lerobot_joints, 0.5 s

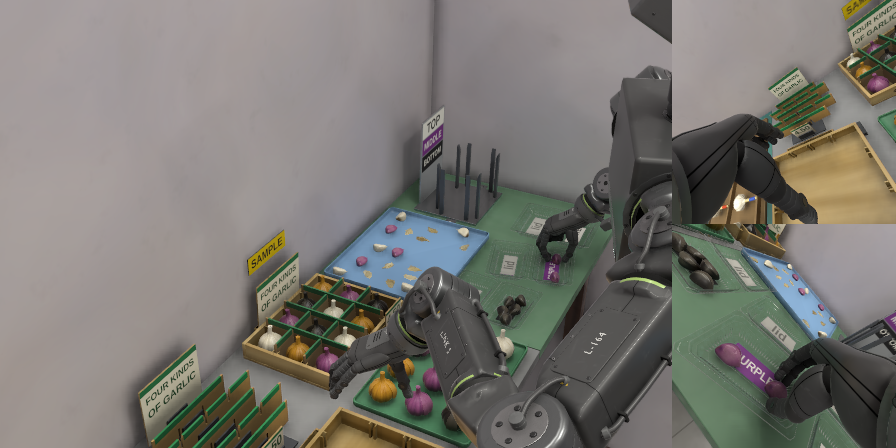R joints -50 17 45 103 72 -46 -49, 165 -496 16, 0 0 -100, 100 -6 0, 22, tips 13 21 105, 19 56 105, 6 56 105, -8 34 51, -18 34 46. L joints 56 60 -78 133 30 -78 76, 436 181 198, 0 0 -100, -100 0 0, 81, tips 13 10 103, 18 -89 104, 3 -90 105, -11 -90 102, -24 -88 86. Torso joints 830. Base. Camera 264 1099 1033, 20 -83 -52, -98 -22 -3
{"right_j1.pos": -50.0, "right_j2.pos": 16.5, "right_j3.pos": 44.9, "right_j4.pos": 103.2, "right_j5.pos": 72.2, "right_j6.pos": -46.3, "right_j7.pos": -49.1, "right_grip.pos": 27, "right_thumb_x.pos": 12.8, "right_thumb_y.pos": 21.4, "right_thumb_z.pos": 104.7, "right_index_x.pos": 19.5, "right_index_y.pos": 55.9, "right_index_z.pos": 105.4, "right_middle_x.pos": 5.6, "right_middle_y.pos": 55.6, "right_middle_z.pos": 105.2, "right_ring_x.pos": -8.3, "right_ring_y.pos": 34.3, "right_ring_z.pos": 51.3, "right_little_x.pos": -17.5, "right_little_y.pos": 33.8, "right_little_z.pos": 46.4, "left_j1.pos": 55.9, "left_j2.pos": 59.8, "left_j3.pos": -77.8, "left_j4.pos": 132.9, "left_j5.pos": 30.1, "left_j6.pos": -77.8, "left_j7.pos": 76.0, "left_grip.pos": 100, "left_thumb_x.pos": 12.7, "left_thumb_y.pos": 10.3, "left_thumb_z.pos": 103.3, "left_index_x.pos": 17.7, "left_index_y.pos": -89.0, "left_index_z.pos": 104.3, "left_middle_x.pos": 3.4, "left_middle_y.pos": -89.5, "left_middle_z.pos": 105.2, "left_ring_x.pos": -10.5, "left_ring_y.pos": -90.1, "left_ring_z.pos": 102.1, "left_little_x.pos": -23.6, "left_little_y.pos": -87.9, "left_little_z.pos": 85.7, "t1.pos": 830.1, "forward.pos": 0.0, "left.pos": 0.0, "turn_left.pos": 0.0}

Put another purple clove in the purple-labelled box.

{"right_j1.pos": -49.1, "right_j2.pos": 16.1, "right_j3.pos": 46.9, "right_j4.pos": 110.3, "right_j5.pos": 62.4, "right_j6.pos": -48.4, "right_j7.pos": -33.4, "right_grip.pos": 44, "right_thumb_x.pos": 12.8, "right_thumb_y.pos": 14.9, "right_thumb_z.pos": 104.6, "right_index_x.pos": 19.5, "right_index_y.pos": 63.3, "right_index_z.pos": 105.4, "right_middle_x.pos": 5.6, "right_middle_y.pos": 64.1, "right_middle_z.pos": 105.3, "right_ring_x.pos": -8.2, "right_ring_y.pos": 34.0, "right_ring_z.pos": 54.9, "right_little_x.pos": -17.8, "right_little_y.pos": 32.8, "right_little_z.pos": 50.3, "left_j1.pos": 55.9, "left_j2.pos": 59.8, "left_j3.pos": -77.8, "left_j4.pos": 132.8, "left_j5.pos": 30.2, "left_j6.pos": -77.8, "left_j7.pos": 76.0, "left_grip.pos": 100, "left_thumb_x.pos": 12.7, "left_thumb_y.pos": 10.3, "left_thumb_z.pos": 103.3, "left_index_x.pos": 17.7, "left_index_y.pos": -89.0, "left_index_z.pos": 104.3, "left_middle_x.pos": 3.4, "left_middle_y.pos": -89.5, "left_middle_z.pos": 105.2, "left_ring_x.pos": -10.5, "left_ring_y.pos": -90.1, "left_ring_z.pos": 102.1, "left_little_x.pos": -23.6, "left_little_y.pos": -87.9, "left_little_z.pos": 85.7, "t1.pos": 830.0, "forward.pos": 0.0, "left.pos": 0.0, "turn_left.pos": 0.0}
